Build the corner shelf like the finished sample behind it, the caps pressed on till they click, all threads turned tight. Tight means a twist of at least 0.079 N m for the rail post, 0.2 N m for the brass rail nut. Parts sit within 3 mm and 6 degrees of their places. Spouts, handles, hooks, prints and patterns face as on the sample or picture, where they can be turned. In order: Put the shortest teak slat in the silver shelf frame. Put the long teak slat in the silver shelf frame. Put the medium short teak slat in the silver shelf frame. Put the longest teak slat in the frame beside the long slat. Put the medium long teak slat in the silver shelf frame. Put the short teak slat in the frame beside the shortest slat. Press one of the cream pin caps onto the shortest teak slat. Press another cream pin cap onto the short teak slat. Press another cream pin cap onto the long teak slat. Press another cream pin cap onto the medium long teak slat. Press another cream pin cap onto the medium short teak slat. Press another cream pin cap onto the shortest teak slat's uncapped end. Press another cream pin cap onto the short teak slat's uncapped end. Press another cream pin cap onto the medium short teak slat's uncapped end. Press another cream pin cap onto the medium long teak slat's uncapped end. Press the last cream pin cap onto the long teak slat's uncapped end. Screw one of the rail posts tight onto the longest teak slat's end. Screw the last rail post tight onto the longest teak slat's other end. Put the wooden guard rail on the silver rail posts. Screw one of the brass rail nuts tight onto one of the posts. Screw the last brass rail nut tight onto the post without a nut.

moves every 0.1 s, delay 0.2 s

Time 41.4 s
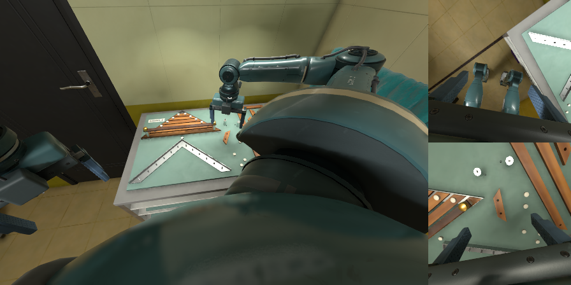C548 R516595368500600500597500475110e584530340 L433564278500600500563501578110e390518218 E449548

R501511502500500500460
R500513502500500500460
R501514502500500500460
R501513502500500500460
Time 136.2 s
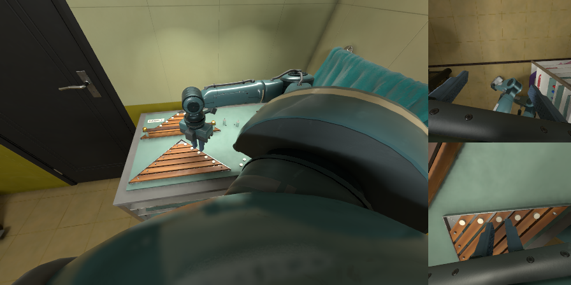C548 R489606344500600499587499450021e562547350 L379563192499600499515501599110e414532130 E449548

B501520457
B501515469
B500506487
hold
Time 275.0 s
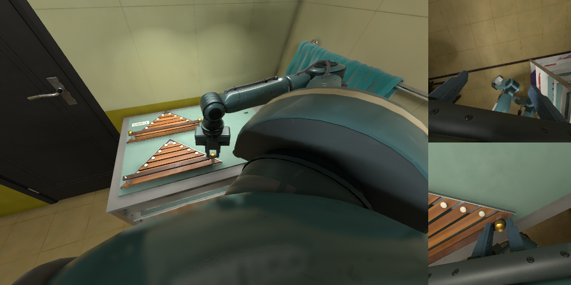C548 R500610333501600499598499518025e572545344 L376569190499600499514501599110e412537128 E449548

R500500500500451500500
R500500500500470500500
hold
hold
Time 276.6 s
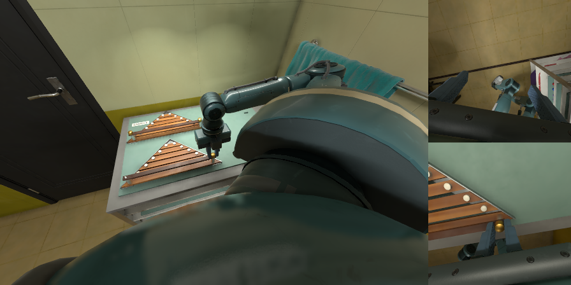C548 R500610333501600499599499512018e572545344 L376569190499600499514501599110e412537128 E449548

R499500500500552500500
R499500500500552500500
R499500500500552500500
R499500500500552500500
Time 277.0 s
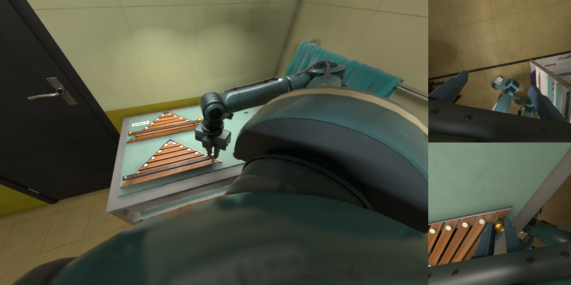C548 R500610333501600499578499437018e572545344 L376569190499600499514501599110e412537128 E449548

R499500500500552500500e500498501
R499500500500552500500
R499500500500552500500
R499500500500552500500
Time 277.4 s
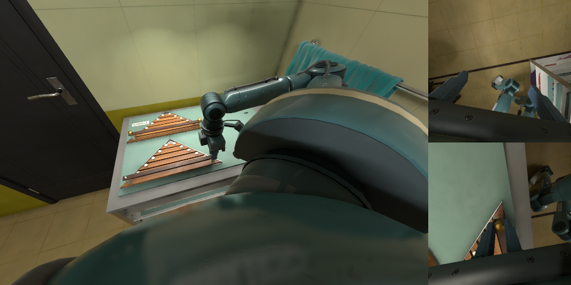C548 R500610333501600499510499400018e572545344 L376569190499600499514501599110e412537128 E449548

R499500500500552500500
R499500500500553500500
R499500501500552500500
R499500501500552500500
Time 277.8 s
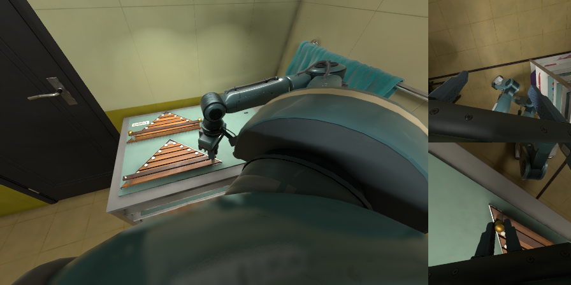C548 R500610333501600499435500424018e572545344 L376569190499600499514501599110e412537128 E449548

R499500501500552500500
R499500501500552500500
R499500501500552500500
R499500501500549500500
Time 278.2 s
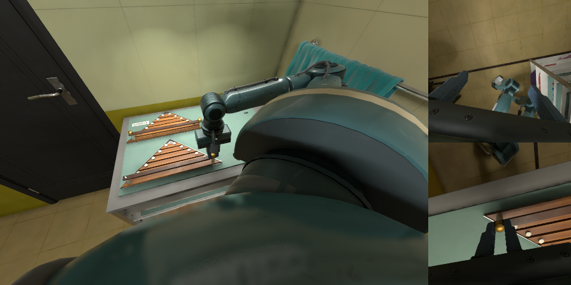C548 R500610333501600499400501493018e572545344 L376569190499600499514501599110e412537128 E449548

R499500501500530500500
R500500501500510500500
hold
hold
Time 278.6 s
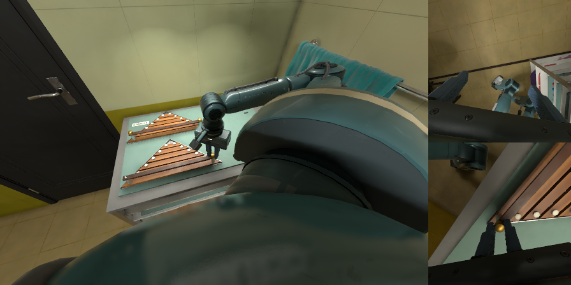C548 R499610333501600499408501538018e572546344 L376569190499600499514501599110e412537128 E449548

R500500501500500500510
R500500501500500500507
hold
hold
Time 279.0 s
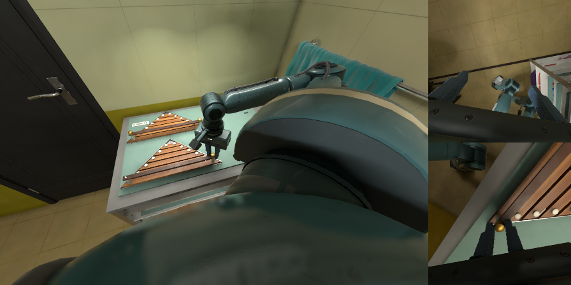C548 R500610333501600500408501539027e572545344 L376569190499600499514501599110e412537128 E449548

R500500500500488500500
R500500500500467500500
R500500500500453500500
R500500500500449500500
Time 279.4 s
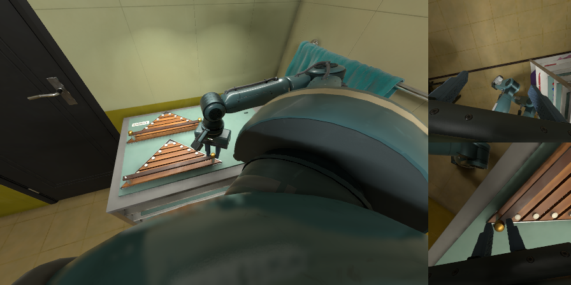C548 R500610333501600499401501516025e572545344 L376569190499600499514501599110e412537128 E449548

R500500500500448500500
R500500500500449500500
R500500500500449500500e499497501
R500500500500448500500
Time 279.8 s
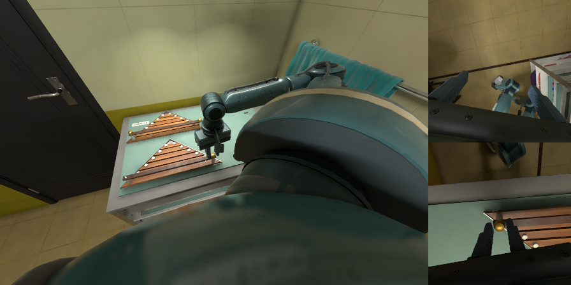C548 R499610333501600499419500441025e572545344 L376569190499600499514501599110e412537128 E449548

R500499500500448500500
R500500499500449500500
R500500500501449500500
R500500500501448500500
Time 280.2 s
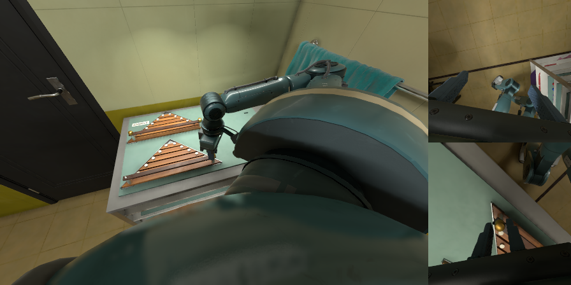C548 R499610333501600499485499401025e572545344 L376570190499600499514501599110e412537128 E449548

R500500500500448500500
R500500500500449500500
R500500500500448500500
R500500500500448499500
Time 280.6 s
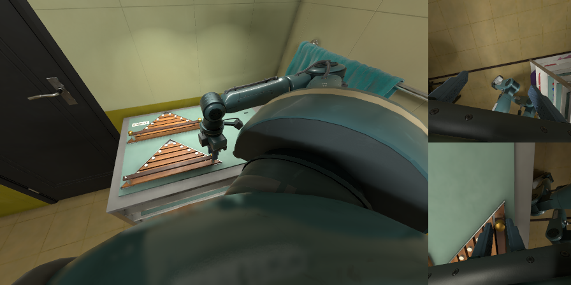C548 R499610333500600499559499419025e572545344 L376570190499600499514501599110e412537128 E449548

R500500500500449500500
R500500500500449500500
R500500500500448500500
R500500500500448500500
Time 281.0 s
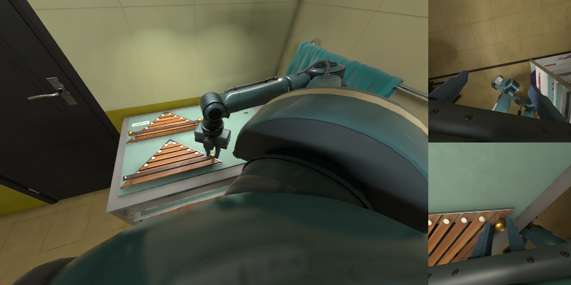C548 R500610333501600499599499486025e572545344 L376570190499600499514501599110e412537128 E449548

R500500500500448500500
R500500500500449500500
R500500500500460500500
R500500500500481500500
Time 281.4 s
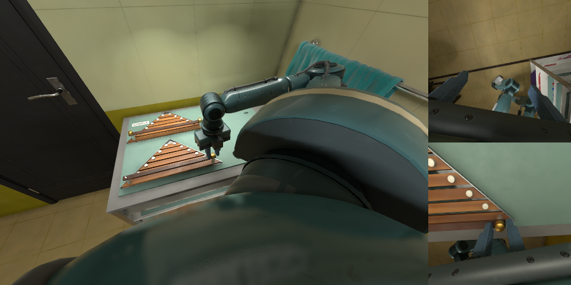C548 R499610333501600499580500560025e572545344 L376570190499600499514501599110e412537128 E449548

hold
hold
R500500500500500501475
hold
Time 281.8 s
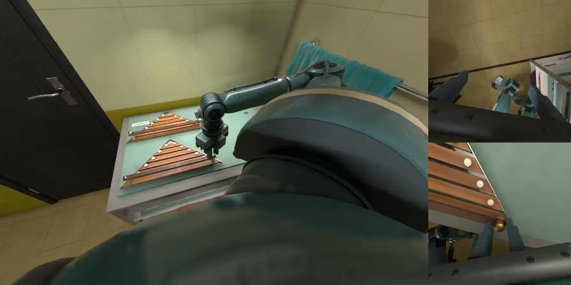C548 R499610333501600499568500573025e572545344 L376570190499600499514501599110e412537128 E449548

hold
hold
hold
hold
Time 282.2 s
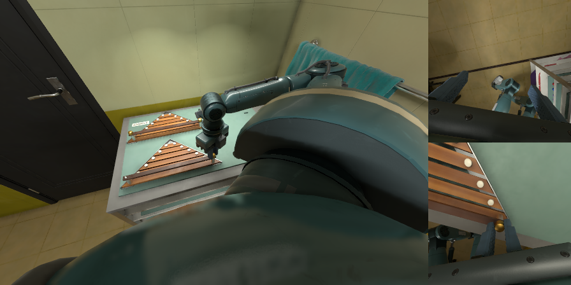C548 R499610333500600499568500573017e572545344 L376570190499600499514501599110e412537128 E449548

hold
hold
R500500500500521500500
R500500500500543500500
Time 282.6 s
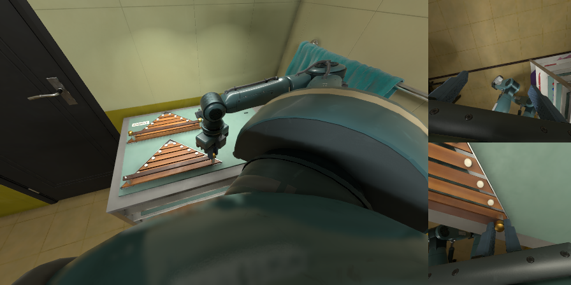C548 R500610333500600499568500573017e572545344 L376570190499600499514501599110e412537128 E449548

R500500500500550500500
R500500500500550500500
R500500500500550500500
R500500500500549500500
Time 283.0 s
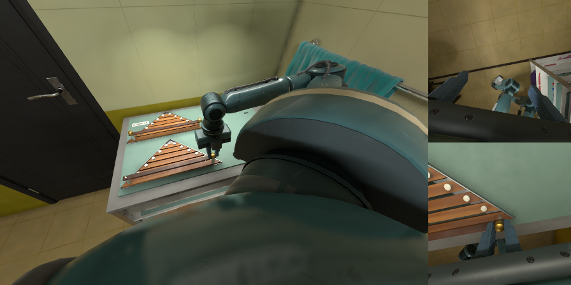C548 R500610333500600500599500511017e572545344 L376570190499600499514501599110e412537128 E449548

R499500500500550500500
R499500500500550500500
R499500500500550500500e500497502
R499500500500550500500
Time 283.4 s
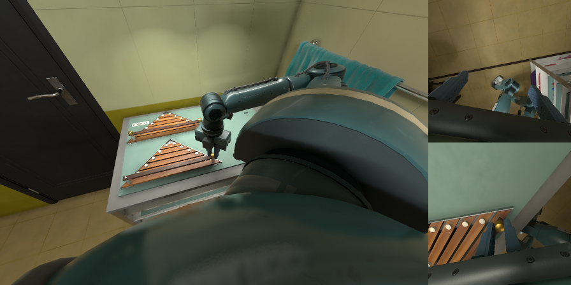C548 R500610333501600500580499440017e572546344 L376569190499600499514501599110e412537128 E449548

R499500500500550500500
R499500500500550501500
R499500500500550501500
R499500500500550500500
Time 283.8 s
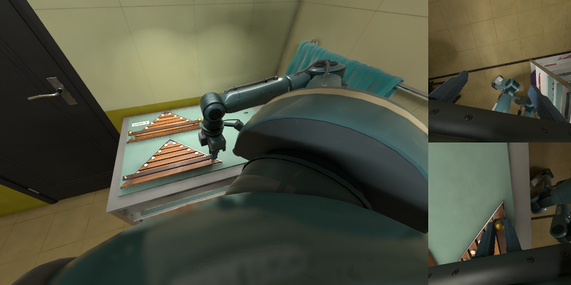C548 R500610333501600500516500401017e572545344 L376569190499600499514501599110e412537128 E449548

R499500500500550500500
R499500500500550501500
R499500500500551501500
R499500501500551501500
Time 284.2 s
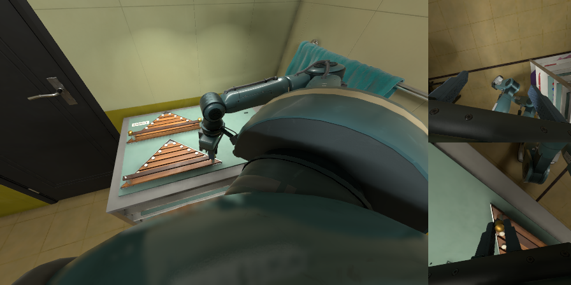C548 R500610333501600500444500417017e572545344 L376569190499600499514501599110e412537128 E449548

R499500501500551501500
R500500500500552500500
R500500499500553500500
R500500499500548500500
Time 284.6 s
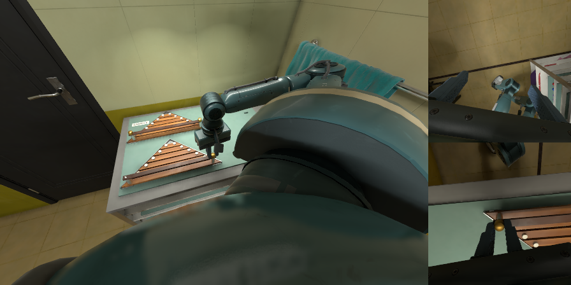C548 R500610333501600500402501478019e572545344 L376569190499600499514501599110e412537128 E449548

R499500500500530500500
hold
R499500500500504501500
hold
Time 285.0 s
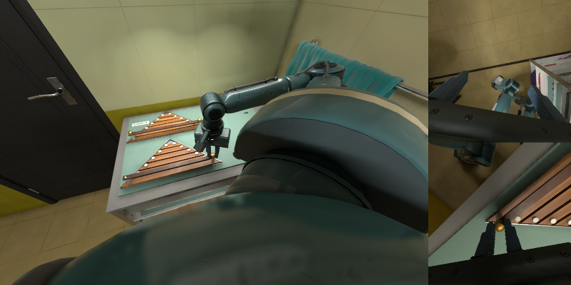C548 R500610333501600500402501522018e572545344 L376569190499600499514501599110e412537128 E449548

hold
R499500500500502500510
hold
hold
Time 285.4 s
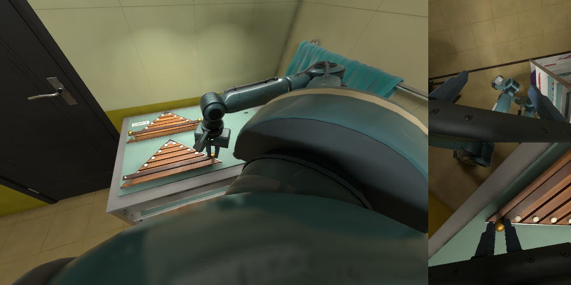C548 R499610333501600500403501523021e572546344 L376569190499600499514501599110e412537128 E449548

hold
hold
hold
R501492500
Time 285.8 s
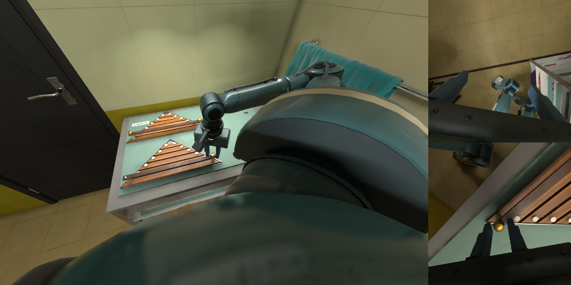C548 R499610333501600500403501524028e572546345 L376569190499600499514501599110e412537128 E449548

R502484503500500500507
R508482517
R514486531501500500500
R519492542502499500500
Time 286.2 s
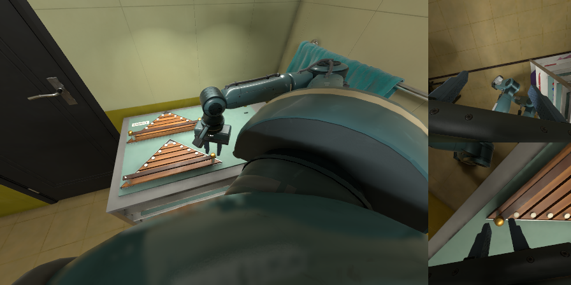C548 R501605336501600500403501524035e574542343 L376569190499600499514501599110e412537128 E449548

R522497547
R523500549502499500500
R523500549503499499500
R523500549503499499500e506496495
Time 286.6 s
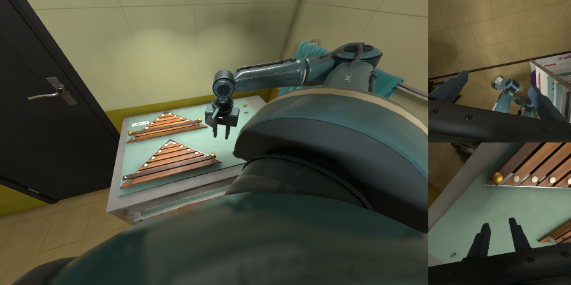C548 R510603356500600502403500523035e581533338 L376569190499600499514501599110e412537128 E449548

R522500548503499499500e504500497
R523500549503499499500
R523500549503499499500
R522500549504499499500
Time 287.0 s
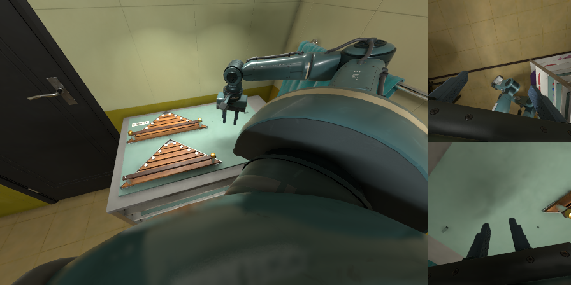C548 R521602377501600506402500522035e582532337 L376569190499600499514501599110e412537128 E449548

R522500549504499499500
R522500549504499499500
R522500549
R522499549503499500500
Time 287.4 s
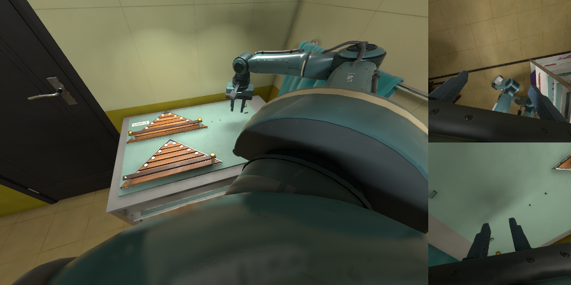C548 R531602399502599511402499521035e580535339 L376569190499600499514501599110e412537128 E449548

R522500549504499499500
R522502549
R520507547502500499500
R517517539502499500500
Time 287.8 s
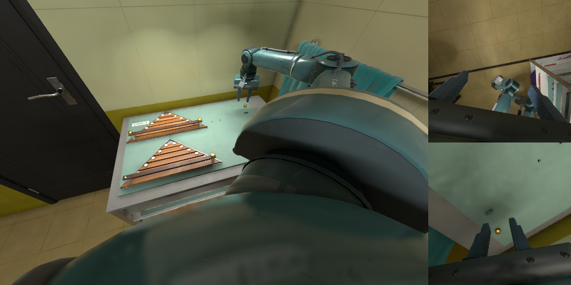C548 R542602421502599515402499519035e571543345 L376569190499600500514501599110e412537128 E449548

R512524529502499500500
R506522517
R501516507
R500508502
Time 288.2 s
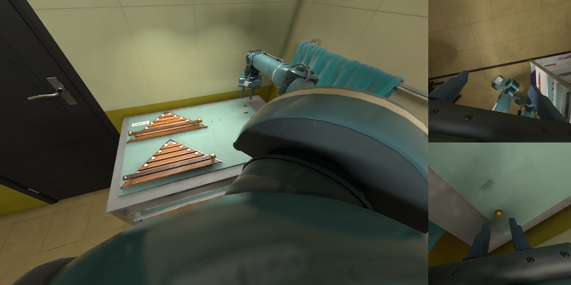C548 R548610434501599517402498519035e557551351 L376569190499600499514501599110e412537128 E449548

R500503500
hold
hold
R499505500
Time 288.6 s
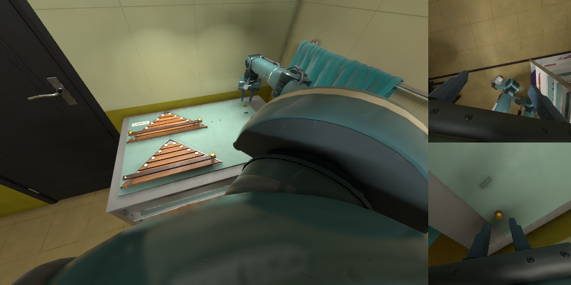C548 R548613435502598517402498519035e556552351 L376569190499600499514501599110e412537128 E449548

R500511500
R500516500
R500517500
R500514500
